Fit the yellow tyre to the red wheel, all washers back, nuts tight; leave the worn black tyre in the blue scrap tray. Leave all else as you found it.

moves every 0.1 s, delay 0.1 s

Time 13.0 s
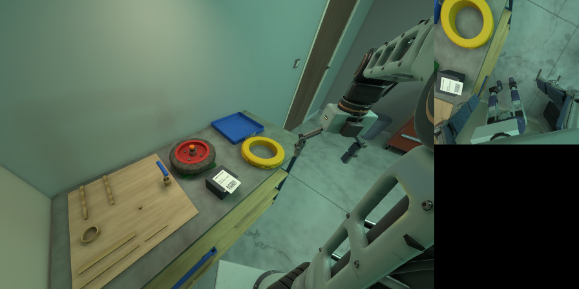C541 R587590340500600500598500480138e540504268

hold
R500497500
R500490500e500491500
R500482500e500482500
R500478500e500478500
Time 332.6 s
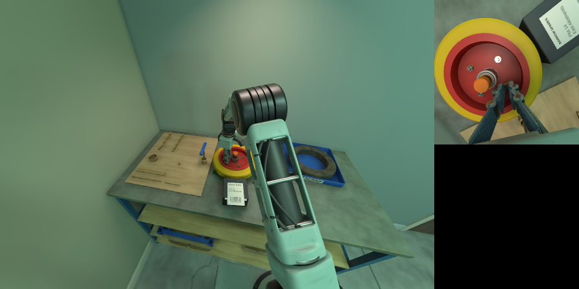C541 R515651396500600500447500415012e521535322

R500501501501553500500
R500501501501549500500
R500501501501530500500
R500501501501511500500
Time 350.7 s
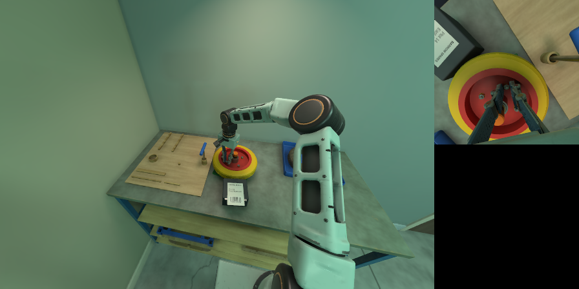C541 R515652396500600500411500545019e560546329

R500500500500448500500
R500500500500468500500
R500500500500488500500
hold
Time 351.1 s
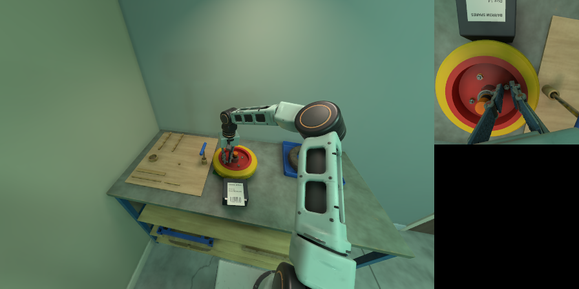C541 R515652396500600501403500477019e564550330

hold
R500500500500502500495
R500500500500506500481
R500500500500525500500
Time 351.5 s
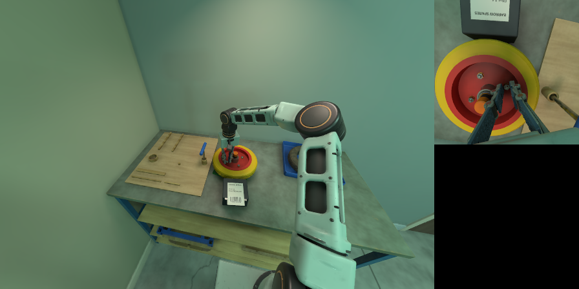C541 R515652396500600500403500476018e564550330

R500500500500545500500e492493498
R500500500500553500500
R500500500500555501500
R500500500500556501500
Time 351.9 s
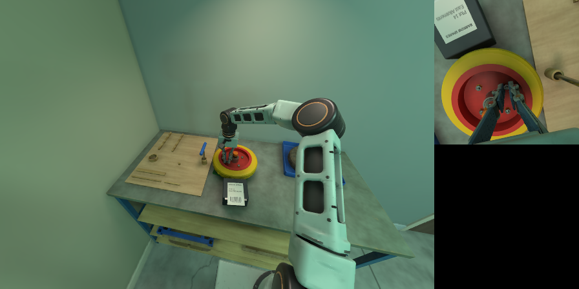C541 R515652396500600500405500531012e561547329

R500500500500556500500
R500500500500555500500
R500500500500555500500
R500500500500556500500
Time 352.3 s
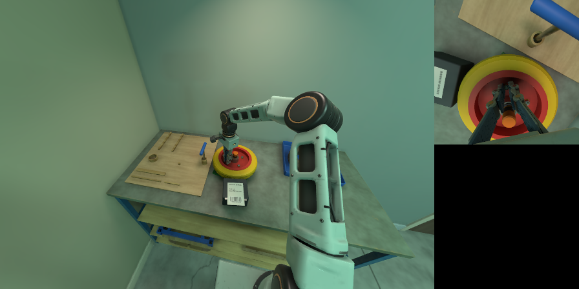C541 R515652396500600500459500591012e555543328

R500500501500555501500
R500500501500555501500e488494498
R500500501500556500500
R500500501500555500500
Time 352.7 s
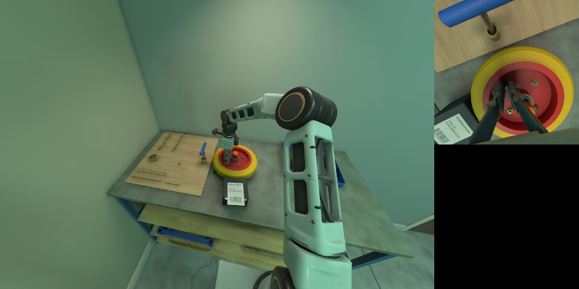C541 R515652396500600500540500592012e548539327

R500500501500556500500
R500500501501556500500
R500500501501556500500
R500500501500555500500
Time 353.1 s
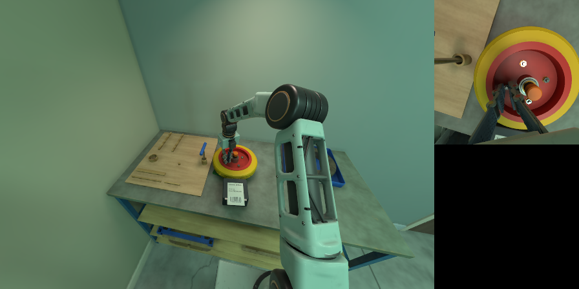C541 R515652396500600500595500532012e541537325

R500500501500555500500
R500500501501556500500
R500500501501556500500e487498497
R500500501501555500500
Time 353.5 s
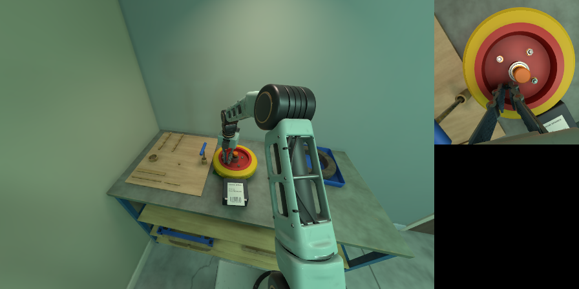C541 R515652396500600500588500452012e534536324

R500500501501555500500
R500500501501556500500
R500500501501556500500
R500500501501556500500
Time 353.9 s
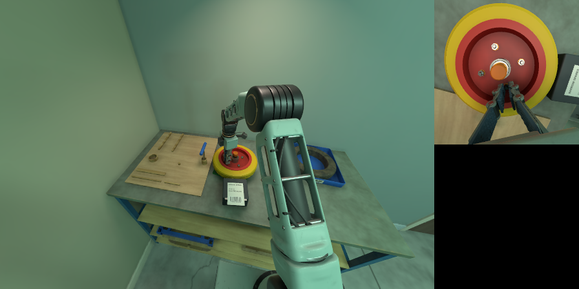C541 R515652396500600500524500403012e528535323

R501500501501556500500
R500500501501555500500
R500500501501555500500
R500500501501556500500
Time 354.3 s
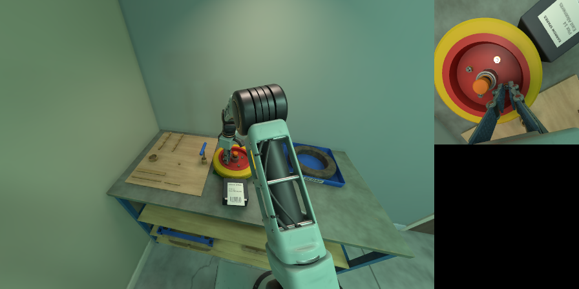C541 R515652396500600500445500417012e520536322

R500500501501551500510
R500500501501532500506
hold
hold
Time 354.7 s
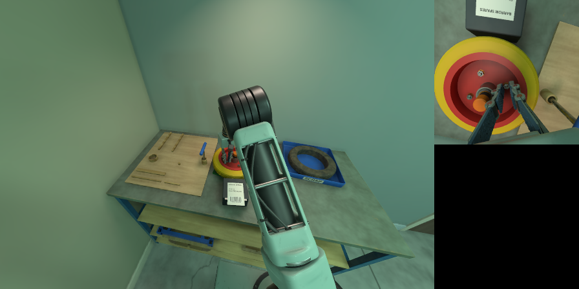C541 R515652397500600501404500472019e514537321

hold
hold
R500486499500495500500
R500469500499488500500
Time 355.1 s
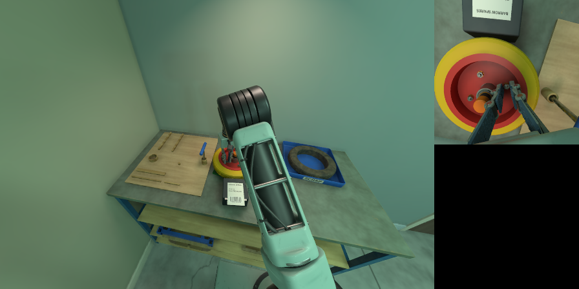C541 R515652396500600501404500472018e514537321

R496456501499478500500
R489453503500468500500
R473465509500464499500
R457481514500463499500
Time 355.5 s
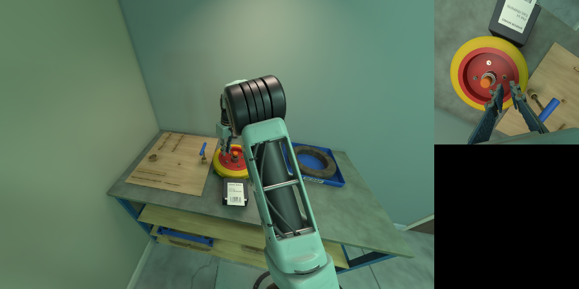C541 R512633398500600501421500439018e517531316

R447495517499465500500
R448500517499468500500
R453500516500472500500
R460501513501477500500
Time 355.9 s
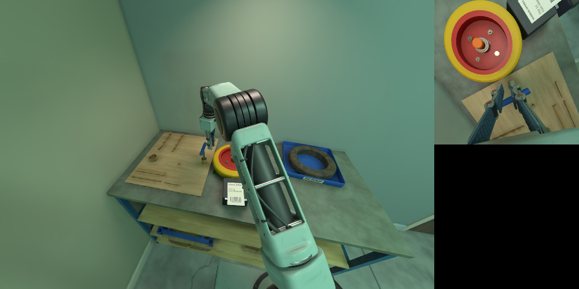C541 R490630405500600500461500408018e512538321

R477501508501486500500
R490500503500494501540
R499499501500499501540
R501500500500500501540
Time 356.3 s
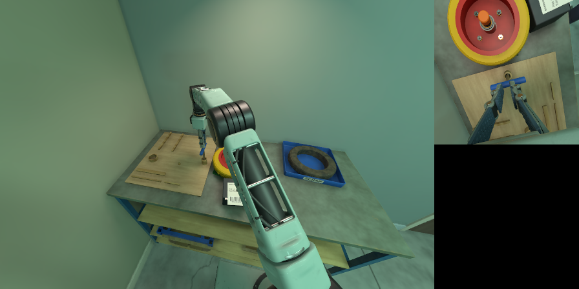C541 R482630408500600500478500402022e508546325

R500501500500500500540
R500501500500500500540
R500500500500501500540
R500500500500501500540
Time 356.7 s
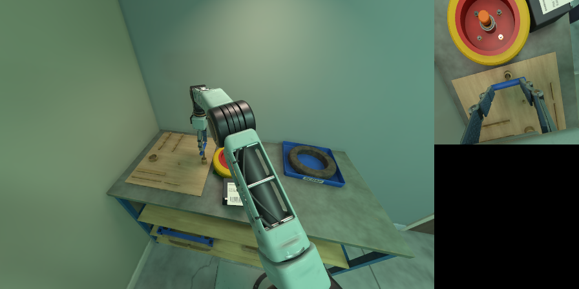C541 R482630408500600500478500402074e508546325

R500500500500500500538
hold
hold
hold
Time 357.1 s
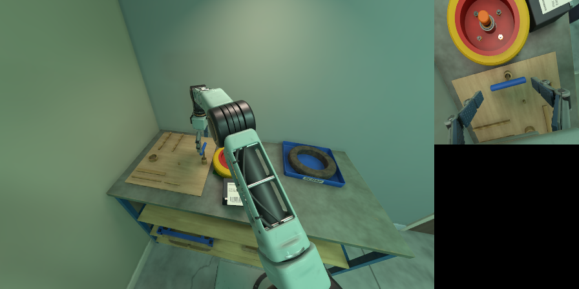C541 R482630408500600500478500402119e508546325

R499509498500499500500
R498518496
R498520497500499500500
R499516499
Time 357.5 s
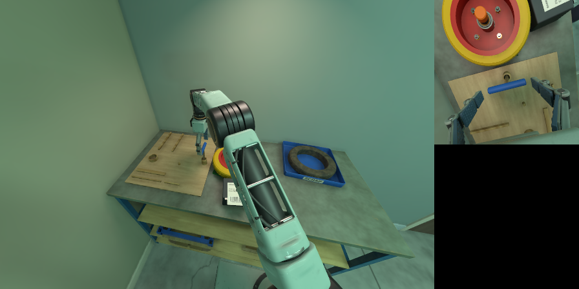C541 R481635407500600500479500402119e508546325

R500510500
R500505500
hold
hold
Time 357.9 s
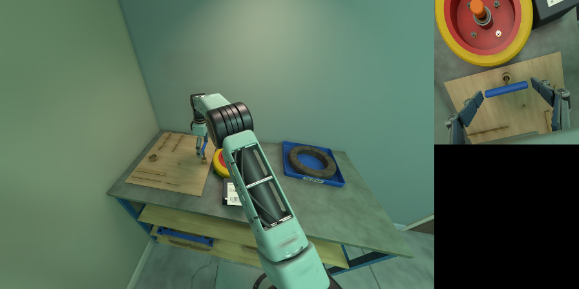C541 R481639407500600500479500402120e507547326

R500499500500500500460
R500500500500500500460
R500500501500500500460
R500500500500500500460
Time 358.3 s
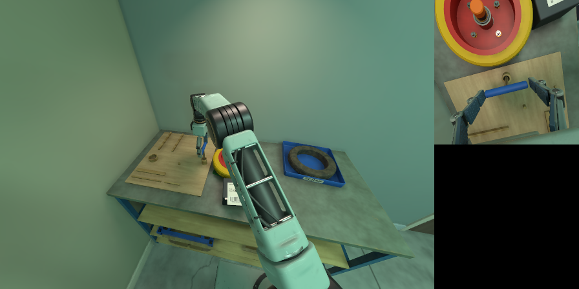C541 R481639407500600500479500402104e507547326

R500500500500500500460
R500500500500500500490
R500500500500500500490
R500500500500500500490
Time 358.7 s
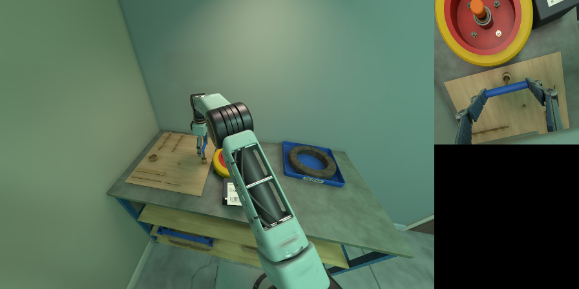C541 R481639407500600500479500402098e507547326

hold
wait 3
R500488500
R500475500500499500500
R502462499500493500500
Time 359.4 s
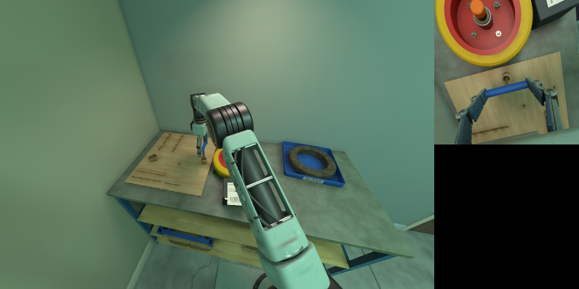C541 R481637407500600500479500402098e508546325

R507458497500485500500
R521462494500475500500
R535472489500468500500
R542477487500465500500
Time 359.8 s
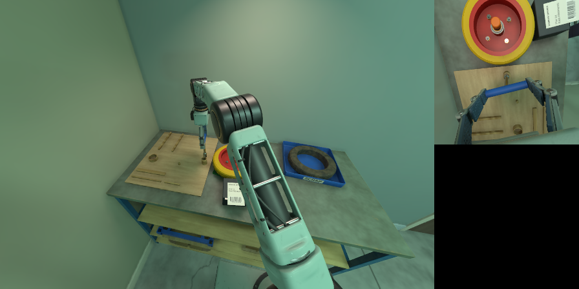C541 R485621405500600501501501400098e512539322

R542478487499465499500
R540478487499465499500
R540478488499465499500
R536480489500469499500
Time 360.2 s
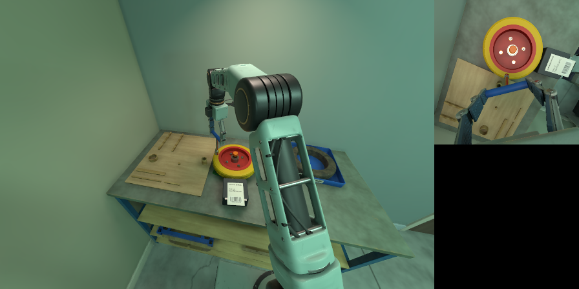C541 R503612400500600501551501414098e523528315

R528485491500476500500
R516492495499485499500
R506497498499494499500
R501499500
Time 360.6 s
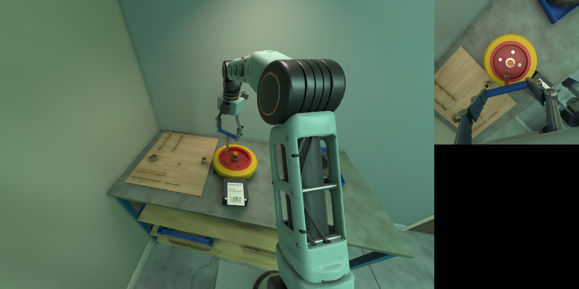C541 R515605396500600501579501438098e530522310

hold
hold
hold
hold
